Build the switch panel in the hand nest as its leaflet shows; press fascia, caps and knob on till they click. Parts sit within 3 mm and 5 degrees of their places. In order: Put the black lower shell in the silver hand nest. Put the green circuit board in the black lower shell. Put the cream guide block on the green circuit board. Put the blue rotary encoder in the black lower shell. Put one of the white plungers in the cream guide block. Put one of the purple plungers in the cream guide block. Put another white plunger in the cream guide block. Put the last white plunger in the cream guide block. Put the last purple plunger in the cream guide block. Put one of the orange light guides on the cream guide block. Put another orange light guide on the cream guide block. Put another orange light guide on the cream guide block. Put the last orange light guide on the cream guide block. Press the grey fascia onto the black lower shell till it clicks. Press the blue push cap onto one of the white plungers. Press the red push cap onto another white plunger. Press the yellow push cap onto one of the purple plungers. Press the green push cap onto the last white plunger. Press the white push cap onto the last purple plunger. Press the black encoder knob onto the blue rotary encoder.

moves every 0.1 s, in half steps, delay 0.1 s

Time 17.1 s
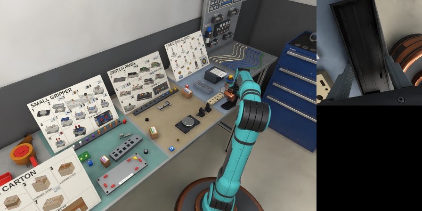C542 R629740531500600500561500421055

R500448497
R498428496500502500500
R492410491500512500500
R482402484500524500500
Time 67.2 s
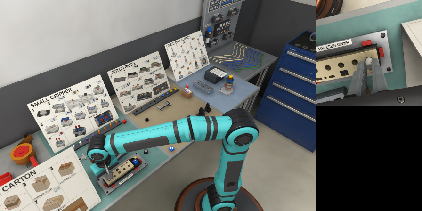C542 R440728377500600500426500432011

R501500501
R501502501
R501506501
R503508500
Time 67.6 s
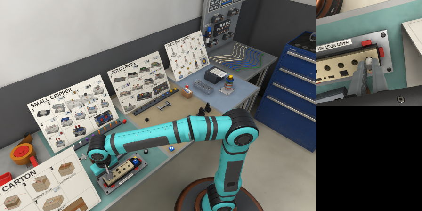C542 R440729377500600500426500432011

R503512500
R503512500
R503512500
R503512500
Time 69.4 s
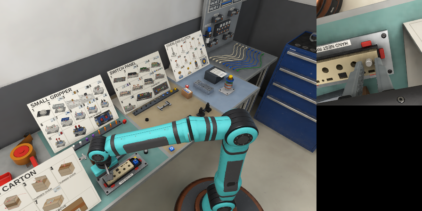C542 R440727378500600500426500432021

R494442516504494504500
R483440536506486505505
R469432559504478507500
R454428581503470506500
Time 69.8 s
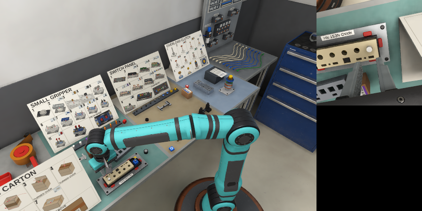C542 R437718383497600502431500427026

R442432596504466504500
R434448604504464505500
R427468609504466505500
R424486612503466505500
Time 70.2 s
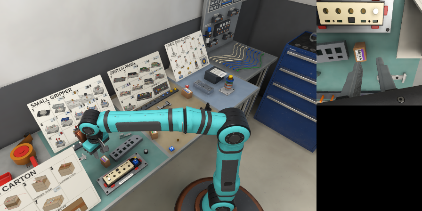C542 R425708401494600503448499414026

R421496613503468505500
R419504612503468505500
R419512609503470505500
R420528605503468507500
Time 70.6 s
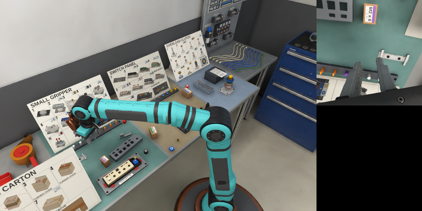C542 R409709423491600502468499405026

R423548600504468511500
R433564589504468513500
R442572574504470516500
R458566553503474514500
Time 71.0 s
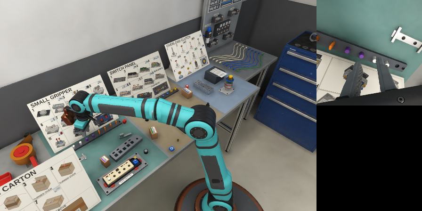C542 R398719437484599502485499401026

R476550532502480512500
R491532513501486508500
R500518502
R502510500
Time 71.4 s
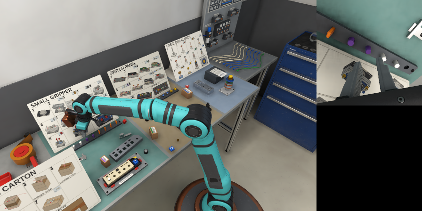C542 R394727441479598500496500400026

hold
hold
hold
R502504498
R502516498
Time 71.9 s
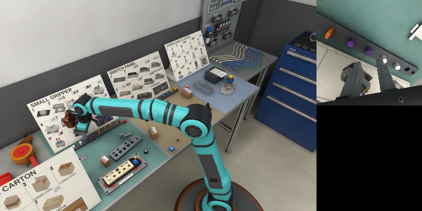C542 R394728441479598501496500400026

R502532498
R502542500500500498500
R502536500
R502522500
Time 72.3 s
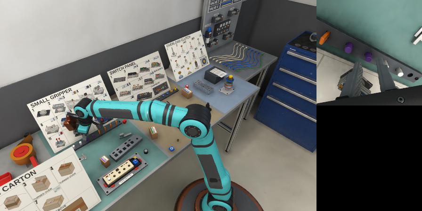C542 R394734441480598500496500400026

R504508498
R504502498
R502500500
hold
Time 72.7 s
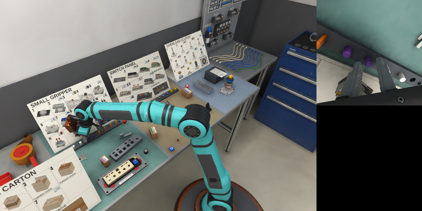C542 R394736441480598501496500400026

R502498500500500500474
hold
hold
hold
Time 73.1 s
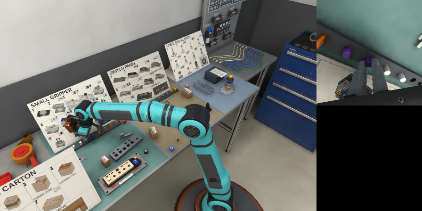C542 R394736441480598501496500400010

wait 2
R502488500
R502478500
R504460500
R504452500
R504452498500498502500
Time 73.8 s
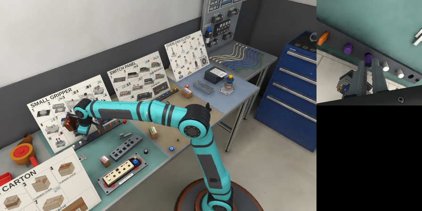C542 R394731441480598501496500400010

R506458494500492500500
R517452481500484500500
R531438467500476500500
R548422450500472502500
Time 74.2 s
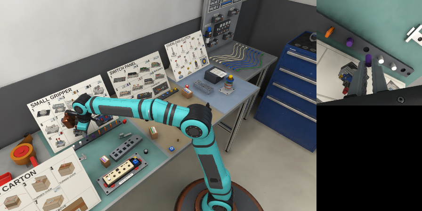C542 R396723438480598499504500400010

R560416436500470502500
R571420424500468500500
R577430417500464500500
R583448411498462500500
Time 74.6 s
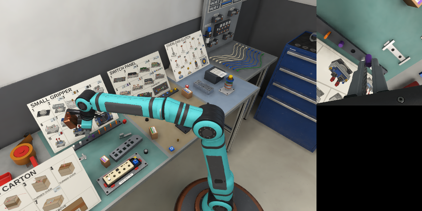C542 R407709426479598496523500403010

R588464408498460500500
R592480405498460499500
R592490402500460500500
R591496400498464499500
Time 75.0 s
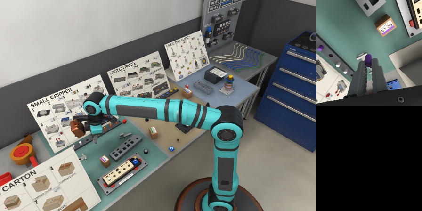C542 R425705407481598490549501413010

R589502400498470499500
R583520400498476499500
R577540405498480499500
R563558418498484499500
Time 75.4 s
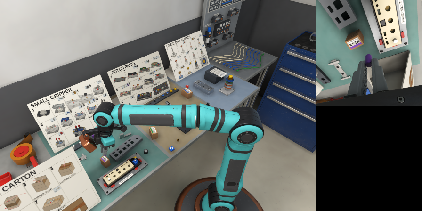C542 R437708392483598487560500420010

R551566433498486499500
R535562453501488498500
R521554471
R512550486500496500500
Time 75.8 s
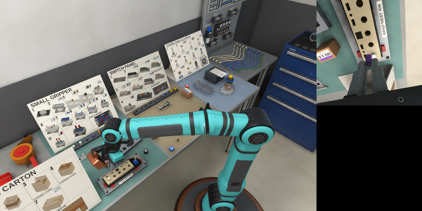C542 R444720382485598487566500425010

R507548495
R504538498
R503522500
R503508500
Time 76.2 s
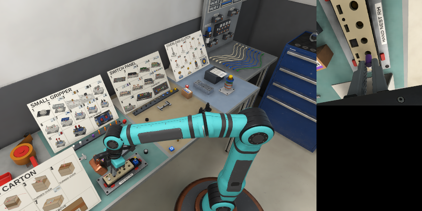C542 R445727381485598486567500426010

hold
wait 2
R500500500
R500502500
R500508500
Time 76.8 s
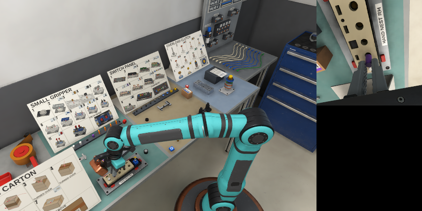C542 R445727382485598486567500425010

R503510500
R503512500
R503512500
R503512500
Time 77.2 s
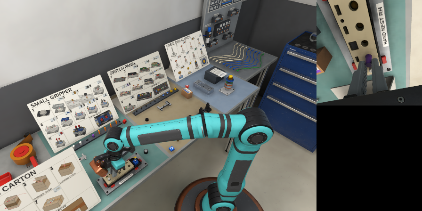C542 R445729382485598486567500425010

R503512500
R503508500
hold
R503500500
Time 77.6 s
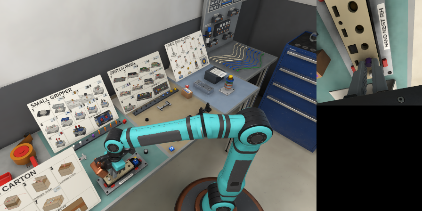C542 R445732382485598486567500425010

hold
hold
R501498499500498500511
hold
hold
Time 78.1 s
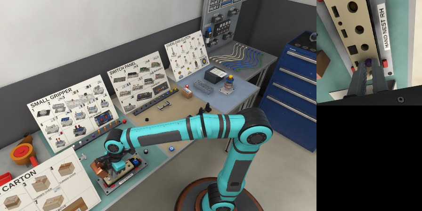C542 R444732382485598486567500426021

R503496500
R503490500
R503480500
R503466500
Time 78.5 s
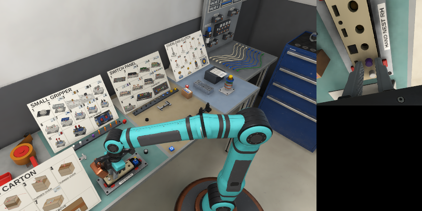C542 R444730382485598486567500426021

R503452500
R500446508500504500500
R497446521500506500500
R487442545500508500505
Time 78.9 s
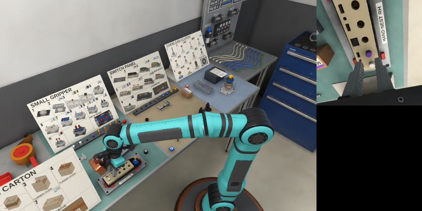C542 R444723383485598486566500425021

R476434567501506498500
R463430586503502497500
R447436597505498497500
R431450598507496495500
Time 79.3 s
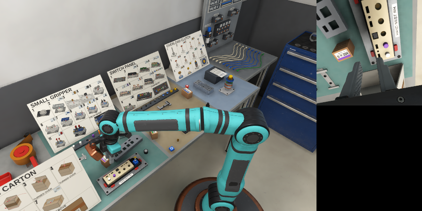C542 R438711397486598487565499424026

R414470595509496492500
R402488587509496489500
R392502576508498491500
R384510566507500492500
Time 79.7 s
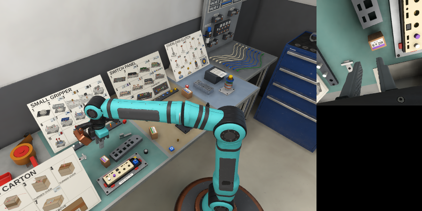C542 R421708412491599491566499425026

R380516554508502494500
R378526544508502494500
R379534540508500494500
R383544536508496494500
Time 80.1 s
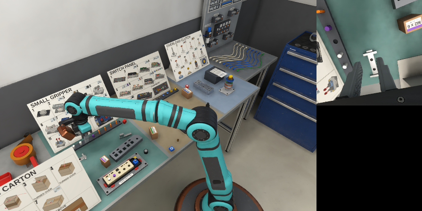C542 R399712421496600496566499425026

R389554536508494494500
R410560530507494495500
R439562520506498497500
R468550511
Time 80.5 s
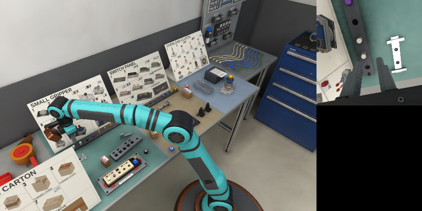C542 R382723427500600500568500427026

R489532503
hold
R503502500
hold
